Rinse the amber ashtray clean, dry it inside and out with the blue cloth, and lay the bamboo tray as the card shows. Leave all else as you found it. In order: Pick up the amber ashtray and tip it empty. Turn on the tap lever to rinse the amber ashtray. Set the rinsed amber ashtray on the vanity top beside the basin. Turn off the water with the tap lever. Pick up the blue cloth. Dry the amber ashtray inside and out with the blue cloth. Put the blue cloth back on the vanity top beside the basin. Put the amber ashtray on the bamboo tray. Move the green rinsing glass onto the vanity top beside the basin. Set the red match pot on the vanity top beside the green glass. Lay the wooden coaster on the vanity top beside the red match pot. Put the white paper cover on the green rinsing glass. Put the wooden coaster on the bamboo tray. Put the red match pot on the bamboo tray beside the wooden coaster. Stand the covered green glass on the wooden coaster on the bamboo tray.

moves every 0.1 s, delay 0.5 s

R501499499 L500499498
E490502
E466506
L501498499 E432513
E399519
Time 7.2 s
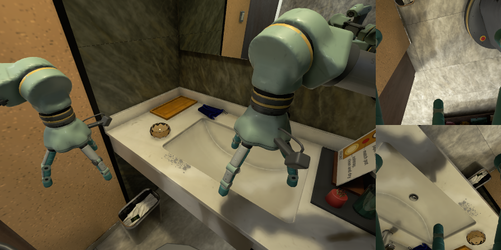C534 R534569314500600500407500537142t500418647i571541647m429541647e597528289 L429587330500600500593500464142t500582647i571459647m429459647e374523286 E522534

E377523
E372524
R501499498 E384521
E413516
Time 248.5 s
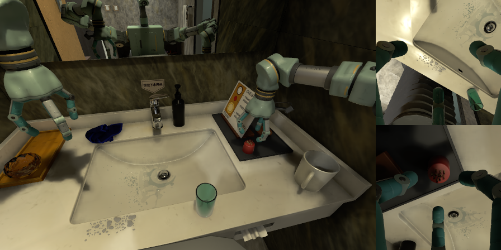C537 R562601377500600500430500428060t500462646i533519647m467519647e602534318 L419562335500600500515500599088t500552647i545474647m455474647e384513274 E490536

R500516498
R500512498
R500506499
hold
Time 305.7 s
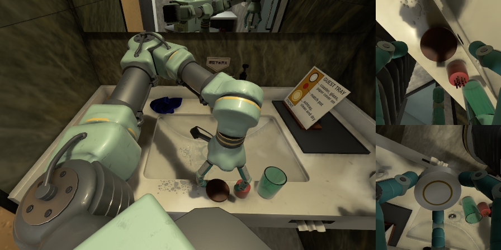C542 R608571280500600500401500511059t500462646i532519646m467518646e625523212 L523603313500600500513500599086t500551647i544474647m456475647e475539363 E548542

L500509498500503500500
L500519498500507500500
L500527497500509500500
L500531498500509500500
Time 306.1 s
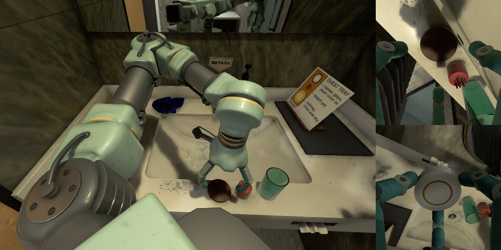C542 R608571279500600500401500511059t500462646i532519646m467518646e625523212 L524603313500600500513500599086t500551647i544474647m456475647e475539363 E548542

L500530498500508500500
L500527499
L500522499
L499517499
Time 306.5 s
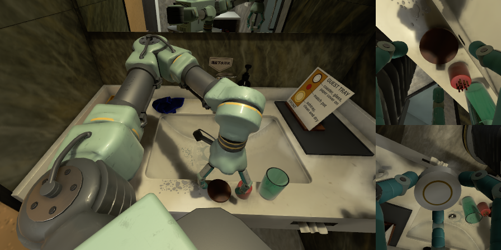C542 R608571279500600500401500511059t500462646i532519646m467518646e625523212 L524608313500600500519500598086t500551647i544474647m456475647e476542364 E548542

L499511499
hold
L500502499
Ri495497499m505498499
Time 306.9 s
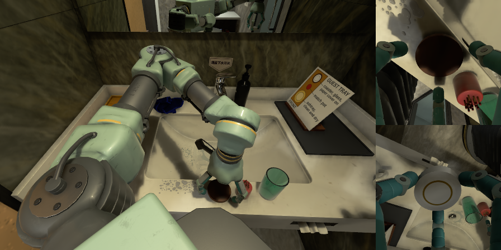C542 R608571279500600500401500511059t500462646i532519646m467518646e625523212 L524618313499600500526500597086t500551647i544474647m456475647e478548364 E548542

Lt500496500i496502500m504502500
Lt500488500i490506500m511506500
Lt500488500i490506500
Lt500499500i498501500m502501500
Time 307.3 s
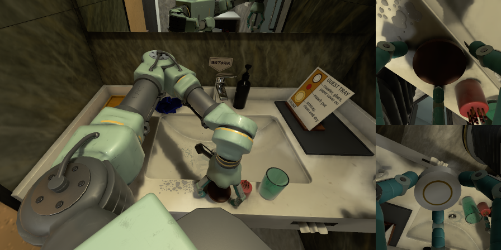C542 R608571279500600500401500511059t500462646i532519646m467518646e625523212 L524620313500600500526500597086t500551647i544474647m456475646e478550364 E548542

Lt500495499i493504499m507504499
Lt500493498i490506498m510506498
hold
hold
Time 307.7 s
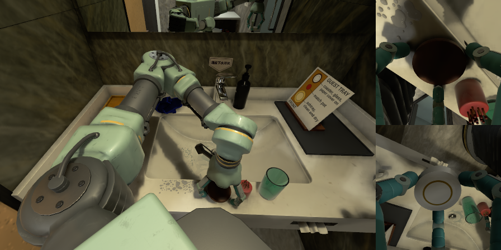C542 R608571279500600500401500511059t500462646i532518646m468519646e625523212 L524620313500600499526501597071t500542647i538478647m462478646e478550365 E548542

L499491499
L499480500
L500461502
L500447508501498499500e486463497
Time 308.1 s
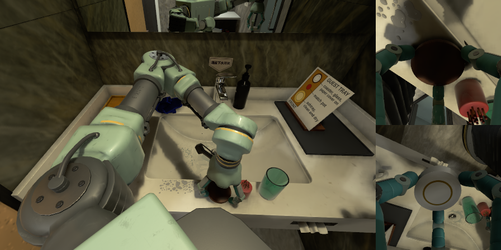C542 R608571279500600500401500511059t500462646i532518646m468519646e625523212 L524621313500600499526501597066t500540646i536479646m464479646e478550364 E548542

L503447524501495499500
L505456542500492500500
L507468557500490500500
L507475565500488500500
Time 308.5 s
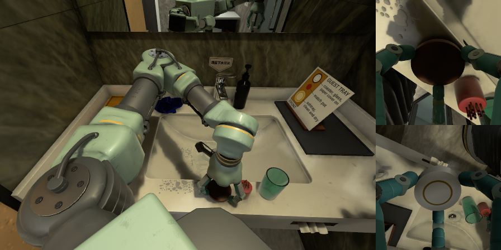C542 R608571279500600500401500511059t500462646i532518646m468519646e625523212 L524616313500600500526500597066t500540646i536479646m464479646e478547364 E548542

L504478569500487500500
L501478569500487500500
L496478568500487500500
R498499499 L491478567501488500500
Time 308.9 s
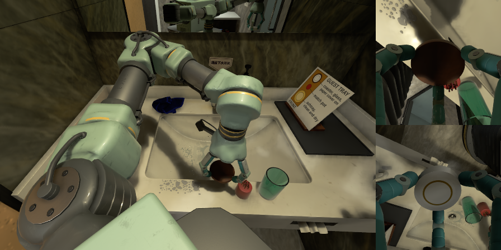C542 R608570279500600500401500511059t500462646i532518646m468519646e625523212 L526601324500600500519500598066t500540646i536479646m464479646e468537364 E548542

R495500502 L486478567501488500500
R489502506500499500500 L481479566501487500500
R481505512500498500500 L476481565501487500500
R472507518500496500500 L471485564501487500500
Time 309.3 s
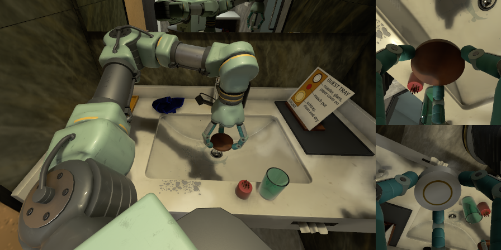C542 R608571279500600500401500511059t500462646i532518646m468519646e625523212 L526594346500600499505501600066t500540646i536479646m464479646e458535362 E548542

R466509523500496500500 L466491561501487500500
R463509525500495500500 L461496559501487500500
R463510526500496500500 L455501555501487500500e481503496
R463510525501496500500 L451504551501487500500
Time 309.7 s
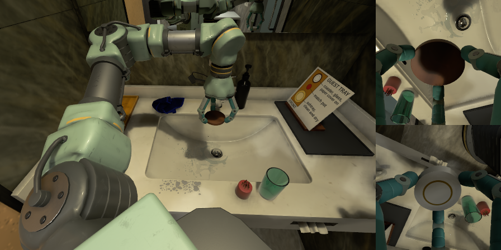C542 R606571281500600500401500511059t500462646i532518646m468519646e625524214 L521588368500600500490500600066t500540646i536479646m464479646e451534361 E548542

R463510525501496500500 L447507547501487500500
R463510525501495500500 L446509544501487500500
R463510525500495500500 L444510543501487501500
R463510525500496500500 L443511542501487501500
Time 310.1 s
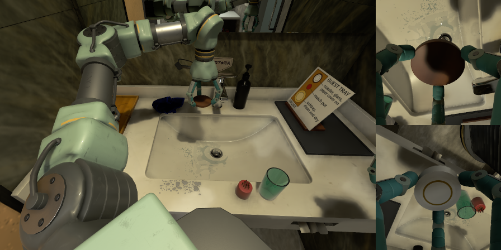C542 R595574289500600499400500506059t500462646i532518646m468519646e622525225 L509586388500600500476500597066t500540646i536479646m464479646e444534360 E548542

R463510525500496500500i495499499 L441511540500487501500
R463510525501496500500 L439511537500487500500
R464512524501496501500 L438510533501487500500
R467515521501497501500 L436511529501487500500
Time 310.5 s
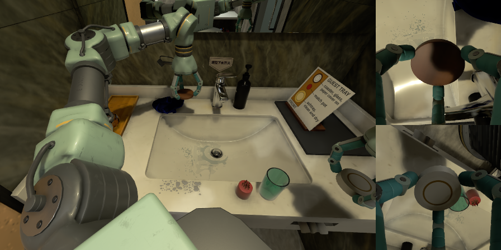C542 R583578297500600500400500501059t500462646i532518646m468519646e617527236 L492589403501600500462500593066t500540646i536479646m464479646e437537358 E548542

R471518517 L434511525501487501500
R477520513500499500500 L433511522501487501500
R483519509 L431510517502487501500
R488514505 L431509514503487501500
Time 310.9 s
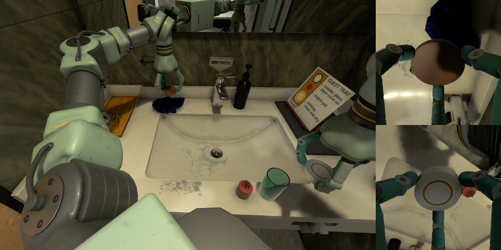C543 R571582306500600500400500496059t500463646i532519646m467519646e610529248 L473593416501600500449501586066t500540646i536479646m464479646e434540357 E548542

R493508502 L429508510504487501500t500494499i490504498m509504498
L429508507505487501500
L429508503506487502500
Ri495497499m505498500 L433510501506488502500
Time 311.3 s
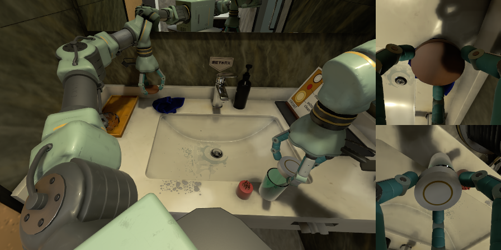C543 R563588311500600500400500494059t500463646i532519646m467519646e605533255 L451598424500600500437500578066t500540646i536479646m464479646e431543356 E548542

L449513500505491502500
L467515499503494501500
L485512498
L494506498
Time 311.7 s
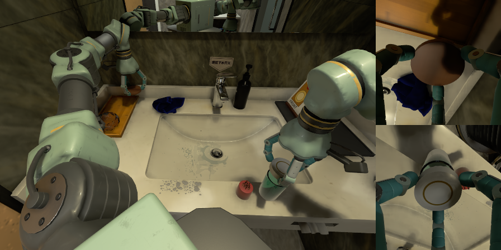C543 R561591312500600500400500494059t500463646i532519646m467519646e605535257 L428601428499600505426496567066t500540646i535479646m464479646e426546354 E548542

hold
R500499498
hold
hold
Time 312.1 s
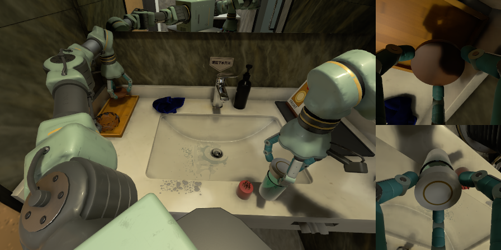C543 R561591312500600500400500494059t500463646i532519646m467519647e605535257 L415606428497600509421493561066t500540646i535479646m464479646e423549353 E548542

hold
hold
L502497495
hold
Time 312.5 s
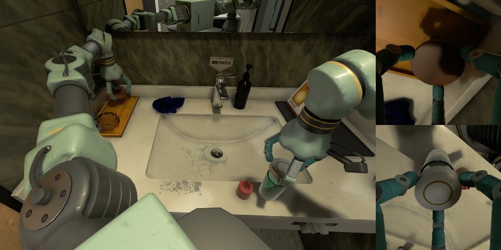C543 R561591312500600500400500494059t500463646i532519646m467519647e605535257 L414607429497600509421492561066t500540646i535479646m464479646e423549353 E548542

hold
L501497496
hold
hold
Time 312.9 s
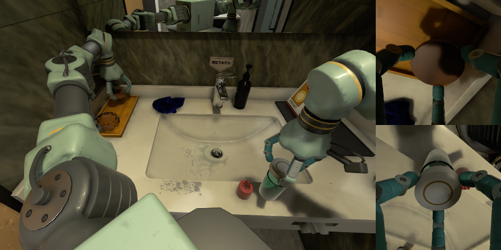C543 R561591312500600500400500494059t500463646i532519646m467519647e605535257 L414607429497600509421492561066t500540646i535479646m464479646e423549353 E548542

R500502499 L500501497
R500505498 L500505497
R501512498500499500500 L500512496
R501517498 L500517496499499500500
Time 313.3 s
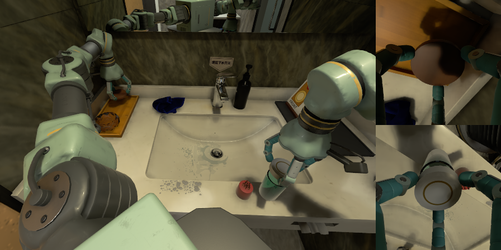C543 R561591312500600500400500494059t500463646i532519646m467519647e605535257 L414607428497600509421492561066t500540646i535479646m464479646e422549352 E548542

R501518498 L499520496
R501516498 L500519496
R501512499 L500515496
R500510499 L500511496
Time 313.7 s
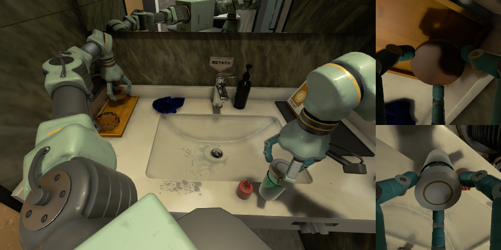C543 R561592312500600500400500494059t500463646i532519646m467519647e605536257 L414608428497600509421492561066t500540646i535479646m464479646e422550352 E548542

R500508498 L500507497
R500506498i497498500m504497499 L500504497t500496500i493504499m507503499
R500503498t500502500i499499500m501499500 L501501498t500499500i498501500m502501500
Rt500499500i501500500m499500500 Lt500501500i501500500m499500500
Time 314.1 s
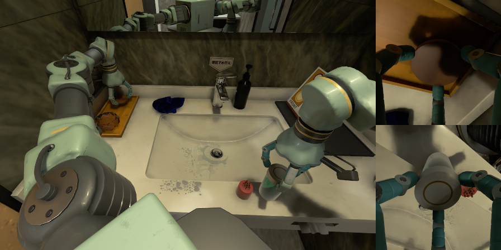C543 R561598312500600500400500494059t500463646i532519646m468519647e606540257 L414615427497600508420493560066t500540646i535479646m464479646e422552352 E548542

Rt500498500i503501500m498501500 Lt500502500i502499500m498499500
Rt500497500i504502500m497501500 L500498497t500503500i503498500m497498500
Rt500496500i505503500m496502500 Lt500504500i504497500m497498500
Rt500492500i508504500m492504500 Lt500509500i509495500m494496500
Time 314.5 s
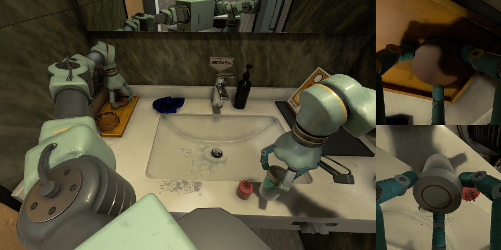C543 R562600312500600500400500494059t500462646i531519646m468520647e606542257 L414618427497600508420493560067t500541647i536479646m464479646e422553352 E548542

Li509495500
Rm495502500 Li509495500
Li507496500m498499500
hold
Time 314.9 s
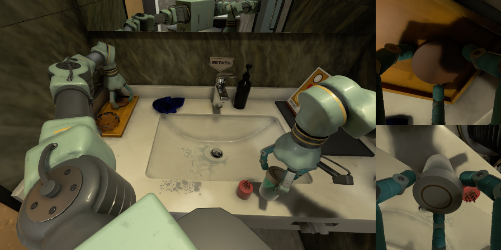C543 R562601312500600500400500494066t500459647i535520646m465521647e606542257 L414618427497600508420493560073t500544647i538478646m461478646e422553352 E548542

hold
hold
Li502499501
Li501500501
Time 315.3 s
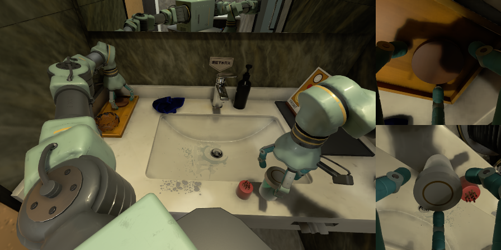C543 R561601312500600500400500494079t500452647i541523646m459524647e606542257 L414618427497600508420493560087t500551647i546473646m456475646e422553352 E548542

hold
R500494499 L500493498
R500485499 L500485498500500499500t500499500m501501500
R504471498 L508473498500502499500t500491500i492504500m508505500
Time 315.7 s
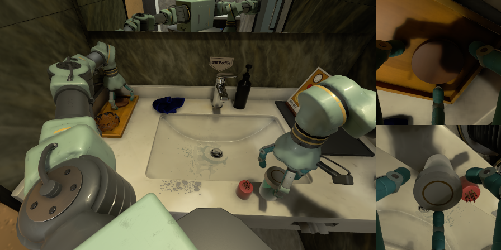C543 R561601312500600500400500494079t500452647i541523646m459524647e606542257 L414618427497600507420493560089t500551647i547472646m456475646e422553352 E548542

R510456495501500499500 L521462497498504499500t500488500i490505500m511506500
R525454490 L539461496497507499500t500489500i490506499
R542462484 L554468496496510499500t500495500i490506500m504502500e520482509
R556474479 L564477496496512499500t500497500i496503500m502501500
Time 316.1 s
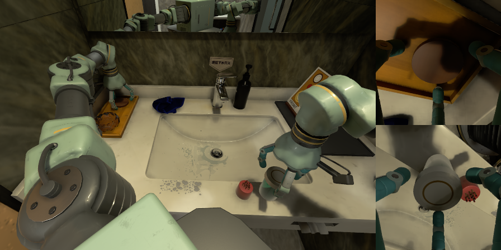C543 R562599312500600500400500494079t500452647i541523646m459524647e606541257 L414617427497600507420493560089t500551647i548472647m456475646e422553352 E548542

R562482475 L569482495496513499500i496502500m501501500
R562485470 L570483493497513499500t500497499i498501499m504502499
R559484465 L569483490497513499500t500493498i493504498m508505498
R555483459 L568483487498513499500t500501500i499501500m500500501
